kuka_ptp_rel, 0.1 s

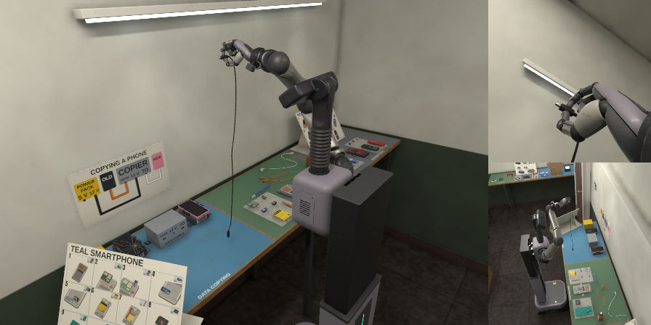R joints 143 12 119 81 47 87 -109, 384 89 760, 85 30 -43, 48 -13 87, 2, tips 15 28 90, 16 46 91, 5 39 52, -8 36 46. Torso joints 814. Base. Camera -450 841 917, 64 -63 -44, -72 -69 -5

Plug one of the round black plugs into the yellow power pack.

GRIP(0.2)
